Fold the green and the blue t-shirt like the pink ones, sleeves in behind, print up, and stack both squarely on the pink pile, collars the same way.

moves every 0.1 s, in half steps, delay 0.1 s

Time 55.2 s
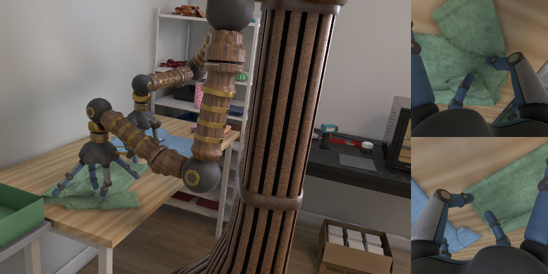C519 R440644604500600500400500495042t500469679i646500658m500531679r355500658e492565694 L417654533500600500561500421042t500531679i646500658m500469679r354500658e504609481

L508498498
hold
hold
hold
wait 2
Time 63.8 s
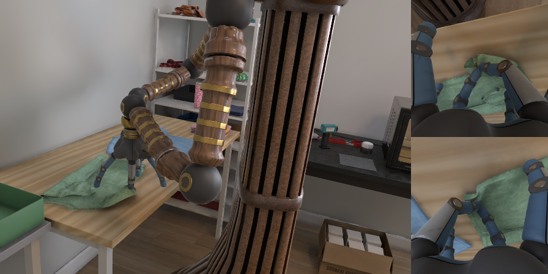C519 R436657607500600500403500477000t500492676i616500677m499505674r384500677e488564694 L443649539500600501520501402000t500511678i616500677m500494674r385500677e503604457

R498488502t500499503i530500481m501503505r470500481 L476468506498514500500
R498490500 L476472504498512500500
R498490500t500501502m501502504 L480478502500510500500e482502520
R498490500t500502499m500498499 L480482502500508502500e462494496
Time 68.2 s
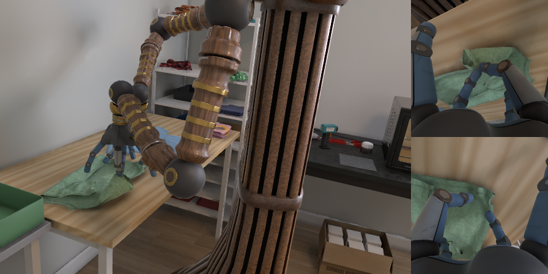C519 R437654607500600500568500427044t500468679i646500658m500532679r354500658e448522690 L434640541500600500505500400000t500511678i616500677m500494674r385500677e493604463

R502500500500464500500e498500498
R502498498500464502500e502502502
R504498498500464502500e502504500
R504498498500464500500
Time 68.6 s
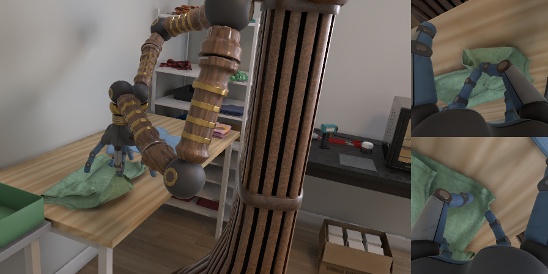C519 R437654607500600500584500446044t500468679i646500658m500532679r354500658e449522691 L434640541501600500505500400000t500511678i616500677m500494674r385500677e493604463

R502498498500462500500e496496498
R502498500500462500500e504506500
R504500500500464500500e498498498
R504498498500464500500e502504500
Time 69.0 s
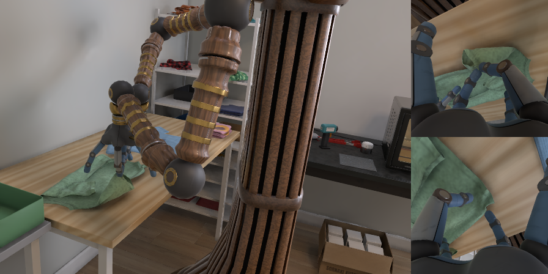C519 R438654607500600500597500476044t500468679i646500658m500532679r354500658e448522690 L434640541501600500505500400000t500511678i616500677m500494674r385500677e493604463

R504498498500464500500e502504500
R504498498500464500500e498500498
R502498498500464500500e504506502
R502502500500470500500
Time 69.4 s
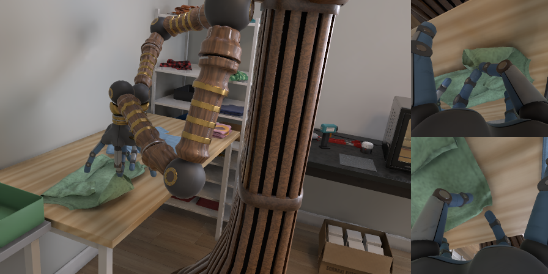C519 R438653607500600500600500505044t500468679i646500658m500532679r354500658e448522690 L434640541500600500505500400000t500511678i616500677m500494674r385500677e493604463

R502508500
R502514498
R502518498
R502518498
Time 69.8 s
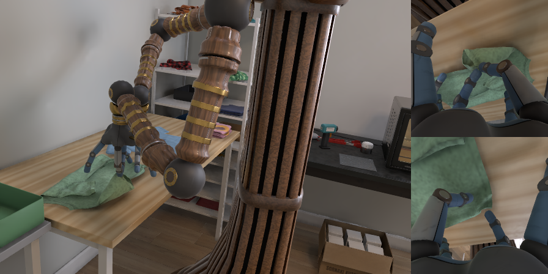C519 R438655607501600499599500514044t500468679i646500658m500532679r354500658e448523690 L434640541500600500505500400000t500511678i616500677m500494674r385500677e493604463

R502520498e504520496
R502518500e506522496
R502516500e502514496
R500510498
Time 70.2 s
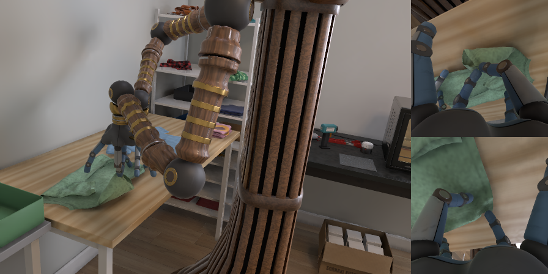C519 R438660607501600500599499514044t500468679i646500658m500532679r354500658e449527689 L434640541500600500505500400000t500511678i616500677m500494674r385500677e493604463

R500504498
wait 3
R500504498
R496504498t500505498i498500502m500491496r501500501
R496504498t500513494i495500505m500480490r505500504
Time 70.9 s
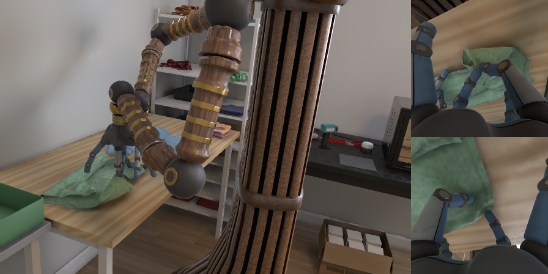C519 R438661607501600500599500514043t500469678i646500658m500531679r354500658e449528689 L434640541500600500505500400000t500511678i616500677m500494674r385500677e493604463

R496504498t500520489i493500506m500470483r508500507
R496500498t500517491i492500507m500475486r508500507
R496498498i492500506m500486492r508500506
R496498498t500506498i492500506m500493497r508500506
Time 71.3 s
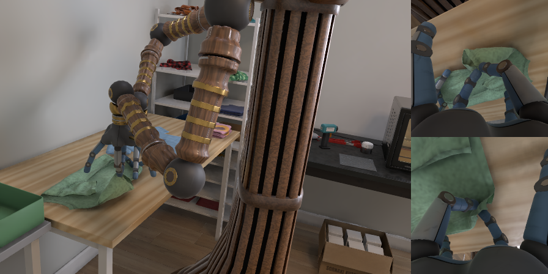C519 R437662607501600499599499514001t500486670i640500663m500507666r360500663e448528688 L434640541501600500505500400000t500511678i616500677m500494674r385500677e493604463

R496498496i492500506m500492497r508500505
R496498498t500508497i492500505m500491496r508500505e504508500
R496498498t500513495m500487495r507500504e512514506
R496498498t500515494i498500501m500487494r508500504e508510504
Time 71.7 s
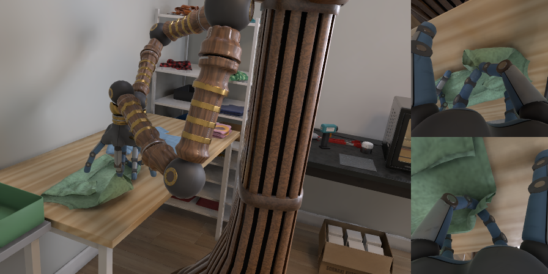C519 R435662607501600500599499514000t500485673i630500670m500505667r370500670e448528688 L434640541500600500505500400000t500511678i616500677m500494674r385500677e493604463

R496500498t500516493i496500502m500485493r507500504
R496500498t500517492i494500503m500484492r507500504
R496498498i495500503m500483491r506500503
R496500498t500517491i495500502m500482490
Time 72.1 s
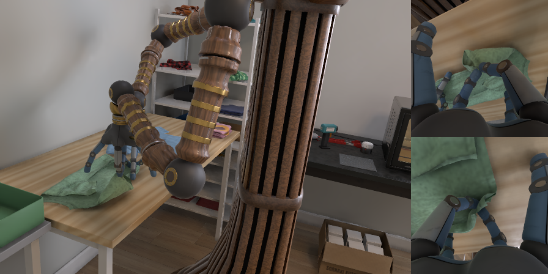C519 R434662606501600499599499514000t500487676i626500672m500506671r378500674e449529689 L434640541500600500505500400000t500511678i616500677m500494674r385500677e493604463

Ri496500502
R498502498m500482489r502500501
Rt500517488i496500501m500480486
Rt500519487i497500501m500477484
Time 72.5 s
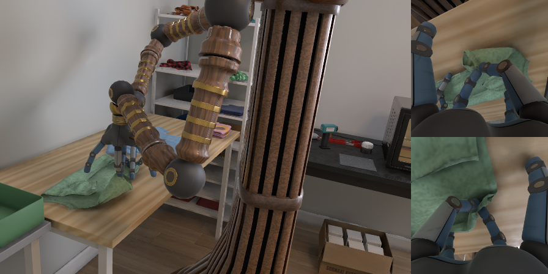C519 R433661606501600499599500514000t500488677i619500676m500507674r383500677e449529689 L434640541500600500505500400000t500511678i616500677m500494674r385500677e493604463

Ri497500501r501500500
hold
hold
hold
Rm500477483
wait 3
R502498500 L496496500500504500500e490498500
R502492500 L492494500500506500500e482496498
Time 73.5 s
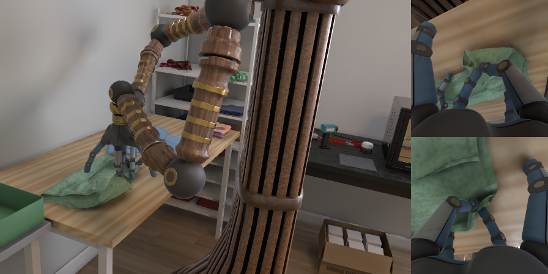C519 R433661606500600499599500514000t500488677i616500677m500507674r384500677e449529689 L434640541500600500504500400000t500511678i616500677m500494674r385500677e493604463

R502488500 L494496500e488498498
R504486500
R504490500
hold
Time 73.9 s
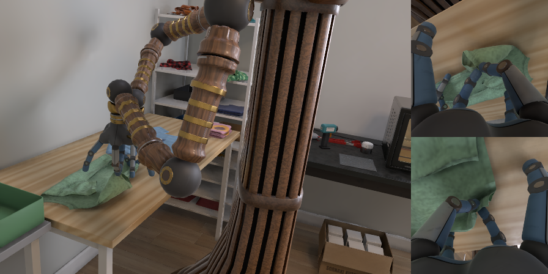C519 R434659606501600499599500514000t500488677i616500677m500507674r384500677e449528689 L432639541501600500502500400000t500511678i616500677m500494674r385500677e490604463

L502498498
hold
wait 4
L502500498
Re498498496 Le500488494
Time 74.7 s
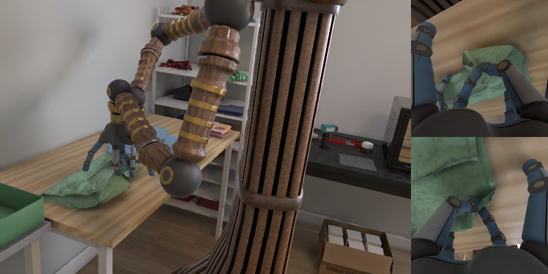C519 R434659607501600499599500514000t500488677i616500677m500507674r384500677e449527689 L432639541501600500502500400000t500511678i616500677m500494674r385500677e490604463

Re498496494 Le502480492
Re500494492 L502500498e502472490
R502502498e500494490 L502502498e502468488
Re500492490 Le502464488
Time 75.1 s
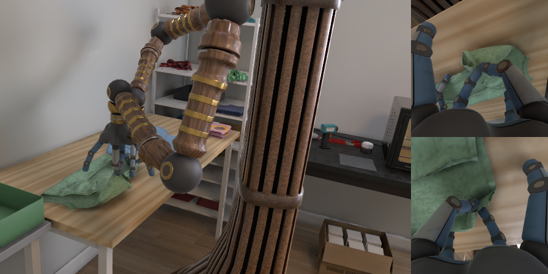C519 R434659607501600500599499514000t500488677i616500677m500507674r384500677e449526689 L432639541500600500502500400000t500511678i616500677m500494674r385500677e490600461

Re500490488 Le502462488
Re502488488 Le502458490
Re502488488 Le504456490
Re502488488 Le504458492
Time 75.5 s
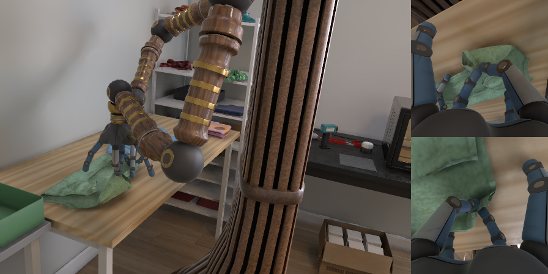C519 R434659606501600500599499514000t500488677i616500677m500507674r384500677e450524686 L432639541501600500502500400000t500511678i616500677m500494674r385500677e491591458

R502498498e502488488 Le502460492
Re502488488 L502498498e502464494
R502498500e500490488 Le502468496
Re500490490 L502498498e502474498
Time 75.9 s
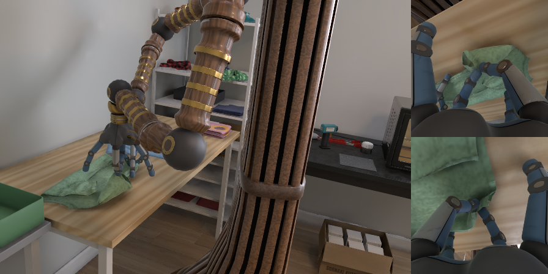C519 R434659606501600500599499514000t500488677i616500677m500507674r384500677e450521684 L432639541501600500502500400000t500511678i616500677m500494674r385500677e491582457

Re500494492 Le502480498
R502496498
hold
hold
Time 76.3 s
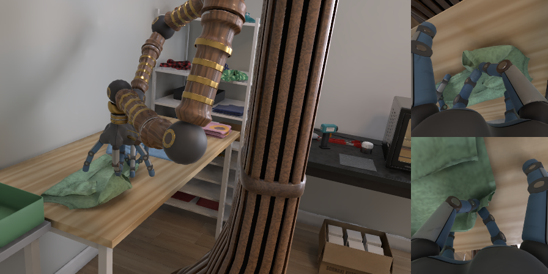C519 R434659607501600499599499514000t500488677i616500677m500507674r384500677e451519682 L432639541501600500502500400000t500511678i616500677m500494674r385500677e491577456

hold
hold
R502494500e508504502 L496494500502504500500e506500510
R502492500e516508506 L490490502502506500500e510504520
R502490500e518510508 L488490504500506502500e510508528
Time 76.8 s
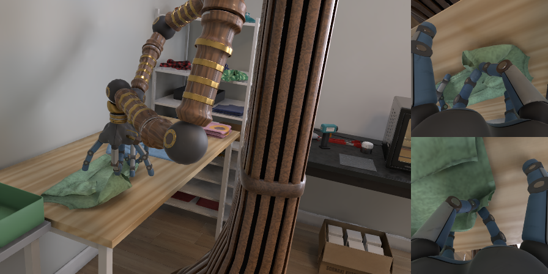C519 R434658607501600500599499514000t500488677i616500677m500507674r384500677e452520683 L431638541501600501500501400000t500511678i616500677m500494674r385500677e492578457

R502488500e516510510 L486490506500508502500e508510532
R502488502e510502508 L482488504500508500500e508510534
R500488502e500496504 L482488504500510500500e508510536
R498486502 L480488504500510502500e508510538
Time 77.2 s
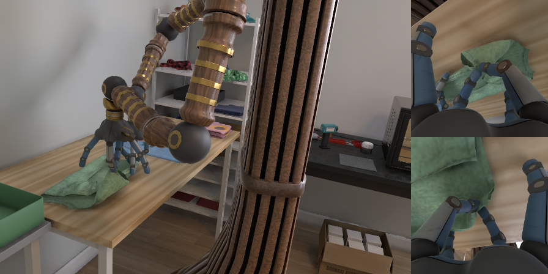C519 R434656607501600499599500514000t500488677i616500677m500507674r384500677e455521685 L427636543501600501494501400000t500511678i616500677m500494674r385500677e494579463

R498486502 L480490504500510502500e509510540
R498488502 L480492502500508502500e509510542
R496488502 L480494502500508502500e509510544
R496488504 L482494502500510502500e511510546
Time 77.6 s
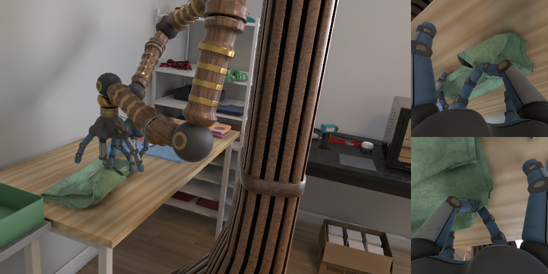C519 R433654608501600499599500514000t500488677i616500677m500507674r384500677e455519687 L422635544500600501487501401000t500511678i616500677m500494674r385500677e496581471

R496490504 L482496502498508502500e511508548
R498492502 L484496502498506502500e511506548
R500492500 L488496502500506500500e511504542
R500494500 Le508502526
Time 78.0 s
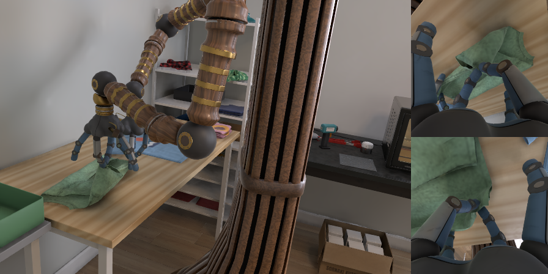C519 R431652609500600499599500514000t500488677i616500677m500507674r384500677e455517687 L418634545500600500481501402000t500511678i616500677m500494674r385500677e499583480

hold
L502500496500500502500
hold
hold
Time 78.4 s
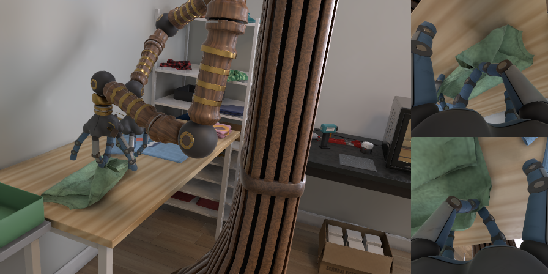C519 R431651609501600499599500514000t500488677i616500677m500507674r384500677e455517688 L418634545500600500480500402000t500511678i616500677m500494674r385500677e499583482

hold
hold
R502500500 L494498502500504500500e512504536
R502502500 L486500502500508500500e517506562
R500502500 L482502504500508500500
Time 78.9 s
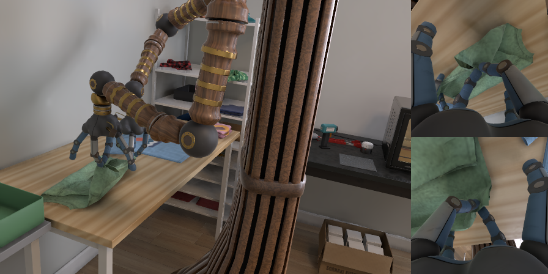C519 R431652609501600499599500514000t500488677i616500677m500507674r384500677e455517688 L417634545500600501479501402000t500511678i616500677m500494674r385500677e500584485

R500502500 L480502504500508502500
R500504498 L480504504500510502500e515496580
R500504498 L478504504498512500500e509492580
R500502500 L474502504498512502500
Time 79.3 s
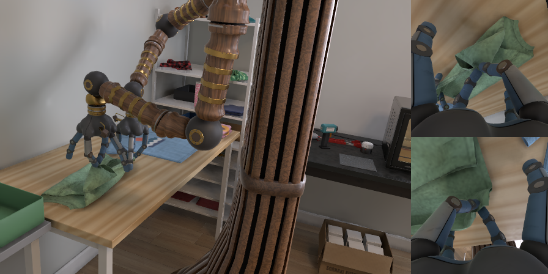C519 R431653609501600499599499514000t500488677i615500677m500507674r384500677e455517687 L411635546501600501471501404000t500511678i616500677m500494674r385500677e504584500

R500504500 L472504504500512502500
R500504500 L474506506500512502500
R500504500 L474508506500512502500
R498504500e506510500 L476510506500514502500
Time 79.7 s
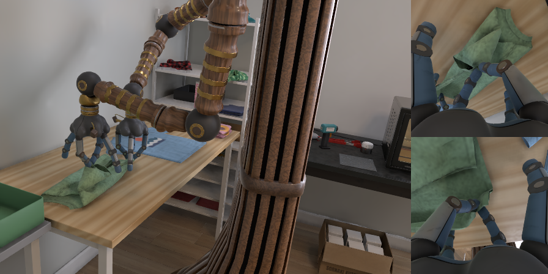C519 R430654610501600499599499514000t500488677i615500677m500507674r384500677e455518687 L405636548501600501462501408000t500511678i616500677m500494674r385500677e503582513

R498504500e516518504 L476512506500514502500
R498502500e520520504 L478516504500512502500
R498502500e518520502 L478518502500512502500
R498502500 L480518504500514502500
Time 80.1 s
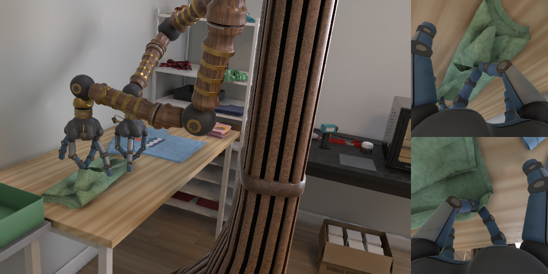C519 R430655610501600499599499514000t500488677i616500677m500507674r384500677e458521688 L399640549501600501452501412000t500511678i616500677m500494674r385500677e500580520

R498504502 L480520504500512502500
R496502502 L482522504500512502500
R498502500 L484522504500512502500
R498502500 L486522500500512500500
